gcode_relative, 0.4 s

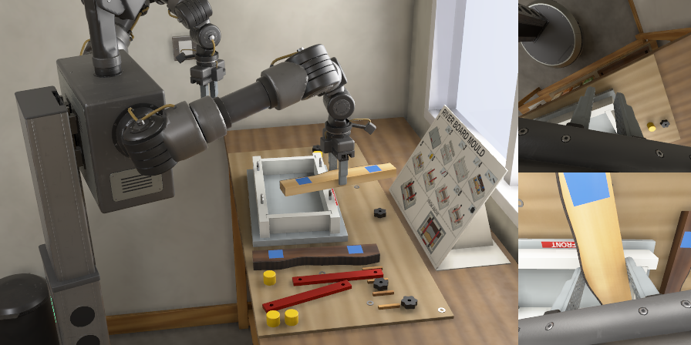R 599 -122 1029, 0 0 -100, -13 -99 0, 57. L 397 292 1136, 0 0 -100, 85 53 0, 29. Base. Camera -255 -1592 1904, 35 82 -45, 91 -41 -4

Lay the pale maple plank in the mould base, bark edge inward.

T1 G91 G1 X-26.6 Y101.2 Z1.8 A-0.2 B0.3 C45.9 S46.6
